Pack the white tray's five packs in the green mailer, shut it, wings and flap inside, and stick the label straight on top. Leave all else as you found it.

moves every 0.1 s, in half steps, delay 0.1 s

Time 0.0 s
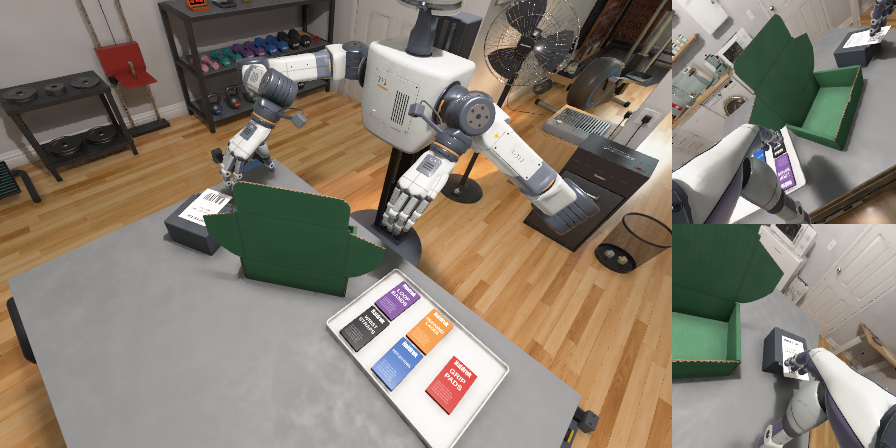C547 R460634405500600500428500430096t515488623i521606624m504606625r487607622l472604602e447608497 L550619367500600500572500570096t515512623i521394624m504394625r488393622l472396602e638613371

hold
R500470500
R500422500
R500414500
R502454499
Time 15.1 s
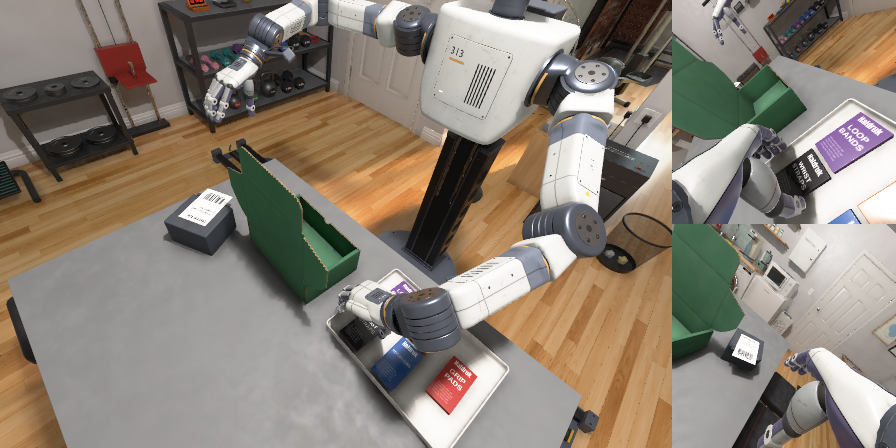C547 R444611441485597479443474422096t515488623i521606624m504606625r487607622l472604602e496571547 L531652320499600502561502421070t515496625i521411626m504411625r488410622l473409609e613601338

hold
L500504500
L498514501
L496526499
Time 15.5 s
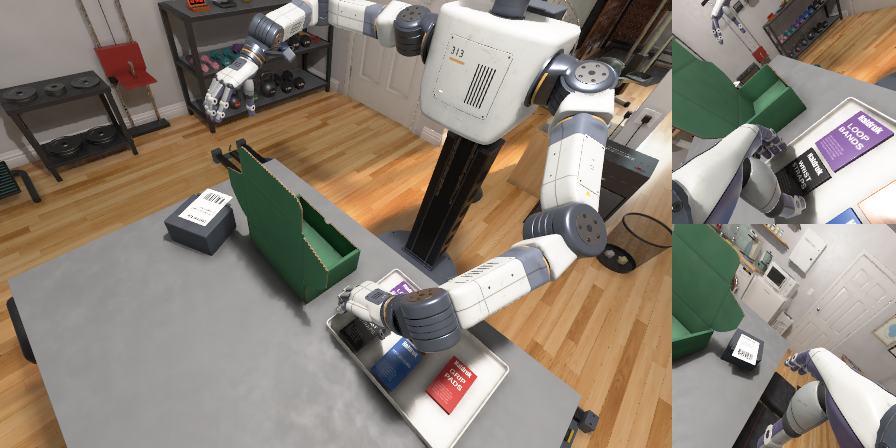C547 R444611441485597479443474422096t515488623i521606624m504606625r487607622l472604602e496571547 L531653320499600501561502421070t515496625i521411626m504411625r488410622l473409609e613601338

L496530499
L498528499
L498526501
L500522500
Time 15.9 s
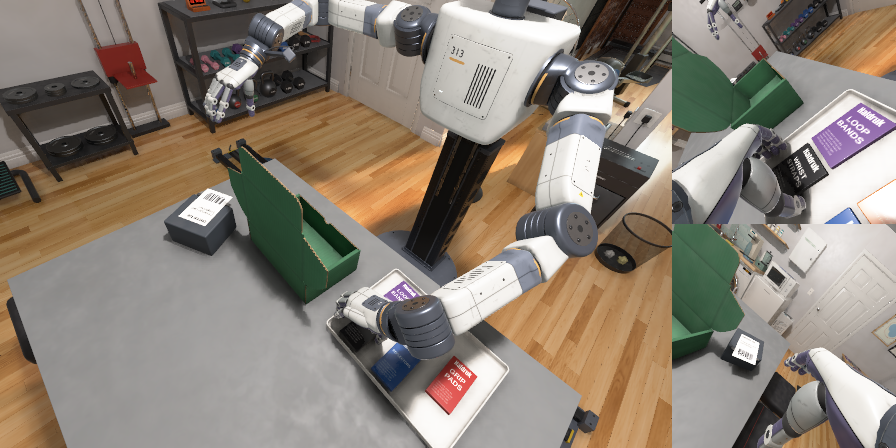C547 R444611441485597479443474422096t515488623i521606624m504606625r487607622l472604602e496571547 L531658320499600502561502421070t515496625i521411626m504411625r488410622l473409609e611602340

L500514500
hold
hold
hold
Lt500489500i500510500m500512500r500512500l500512501
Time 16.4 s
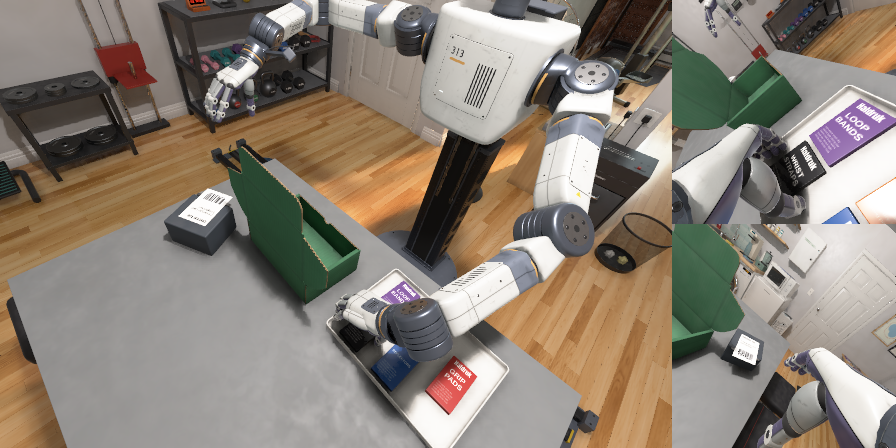C547 R444611441485597479443474422096t515488623i521606624m504606625r487607622l472604602e496571547 L530660319499600501561502421070t516496625i521411626m504411625r488410622l473409609e610603340

hold
Li500510500m500512500r500512500l500511500
Lt500489500i500512500m500511500r500511500l499509499
Lt500499500i500501500m500501500r500505500l500504500
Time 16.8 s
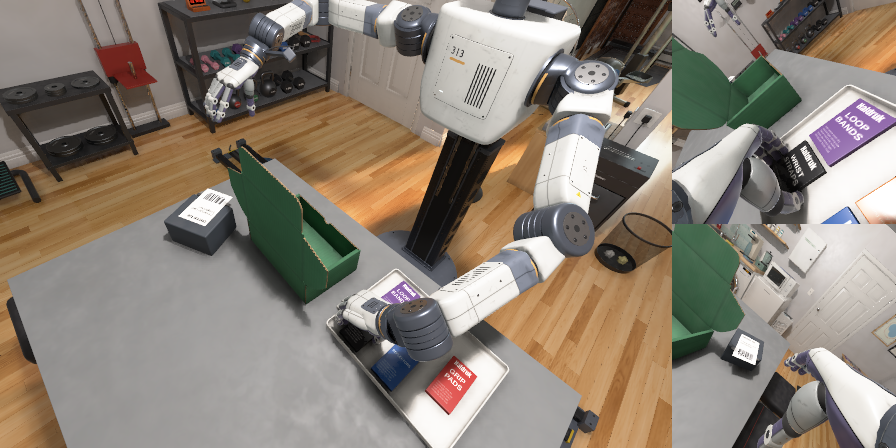C547 R444611441485597479443474422096t515488623i521606624m504606625r487607622l472604602e496571547 L531660319499600501561501421053t515490625i521421626m504423626r488423622l473422609e610603340

Lt500495499i500500499r500501500l500501500
Lt500489499i500501499m500499499r500501500
Lt500487499i500504499m500501499
L501496502t500486499i500507499m500505499r500501500l500501500
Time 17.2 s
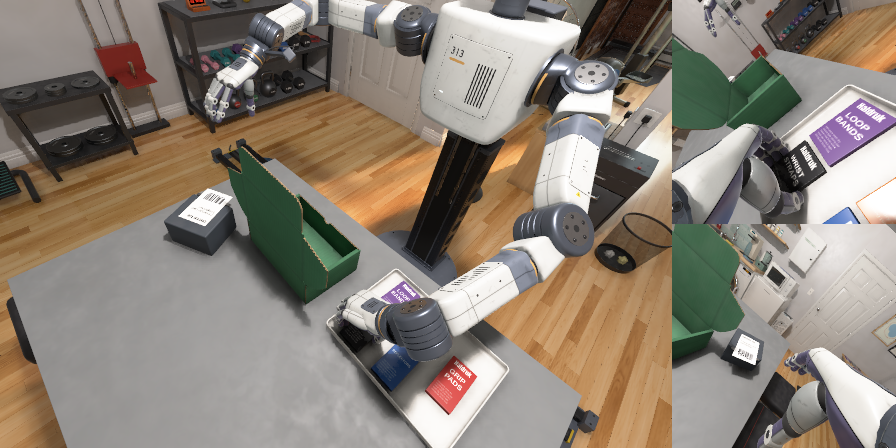C547 R444611441485597479443474422096t515488623i521606624m504606625r487607622l472604602e496571547 L531660319499600501561501421052t516490624i521423625m504423625r487425622l473425609e610603340

L501480502r500502499l500503500
L499456502500498500500
L498428507500494500500
L493418525500480500500r500501500
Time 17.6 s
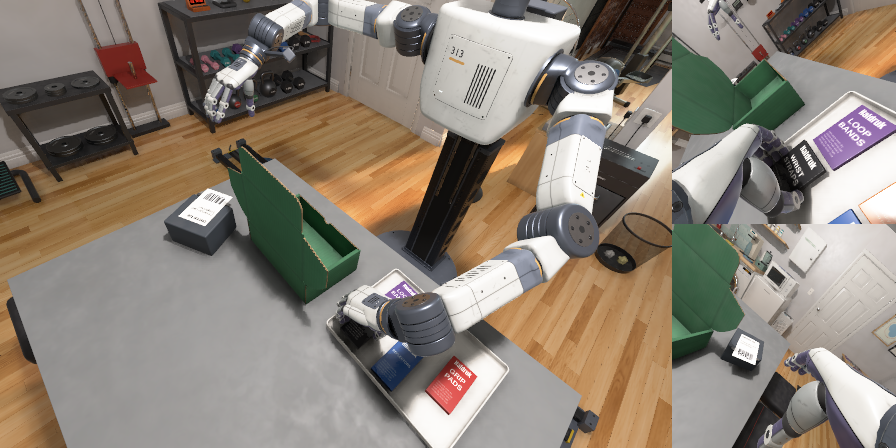C547 R444611441485597479443474422096t515488623i521606624m504606625r487607622l472604602e496571547 L530652320499600501563501422050t516489624i521423625m504424625r487425621l473427609e613601339

L486422554500460500500t499487499
L480440576500446500500e566506485
L477450588501440502500
L473460587502438501500
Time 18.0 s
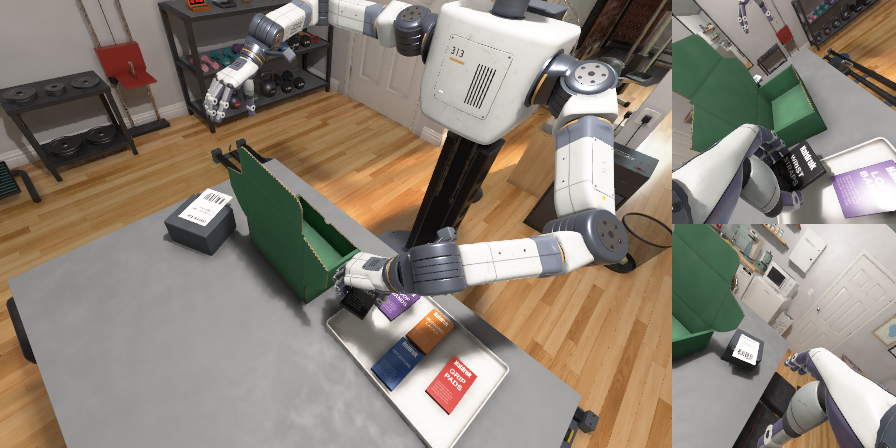C547 R444611441485597478444474422096t515488623i521606624m504606625r487607622l472604602e496571547 L527639333499600500585501447050t515489624i521423625m504424625r487424622l473427609e624602335

L466466585502436501500
L458476579502436501500
L450482573501436502500
L444490566500436500500
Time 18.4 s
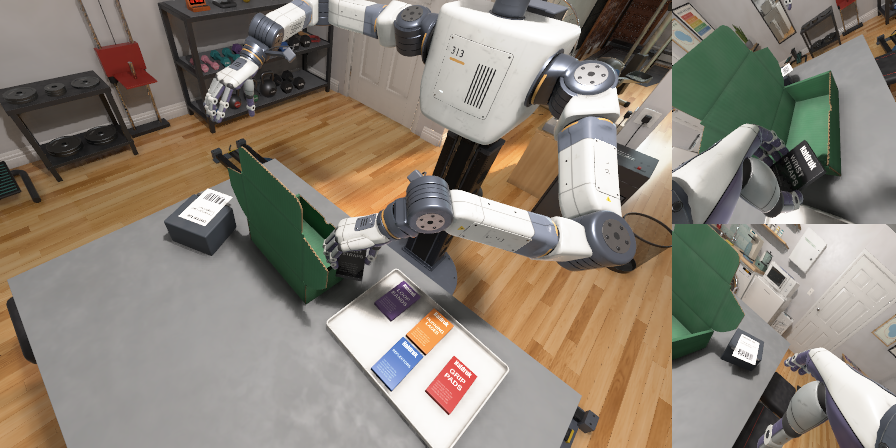C547 R444611441485597479443474422096t515488623i521606624m504606625r487607622l472604602e496571547 L519633349498600500599502488050t515489624i521423625m504424625r487424622l473427609e623603336

L439494561500436500500
L435502556500436500500
L428506552500436500500
L424508549500434500500
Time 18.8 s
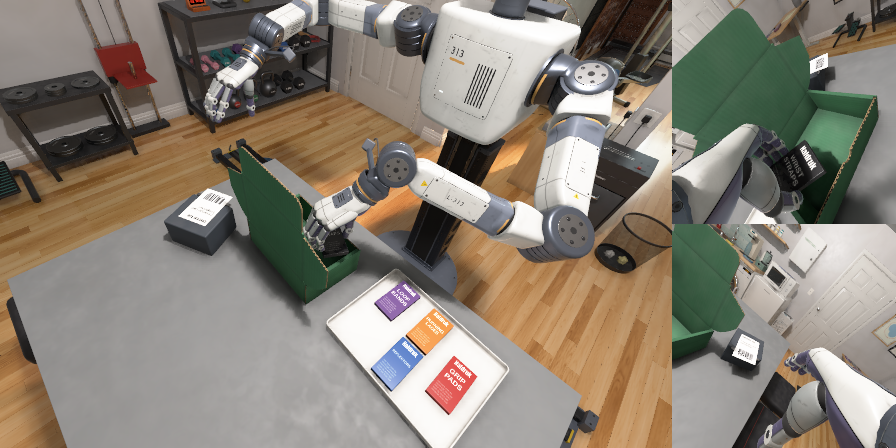C547 R444611441485597479443474422096t515488623i521606624m504606625r487607622l472604602e496571547 L506633361499600499595502532050t515489624i521423625m504424625r487424622l473427609e607606343

L422510547500434500500
L438510539498448501500
L468506520498474501500
hold
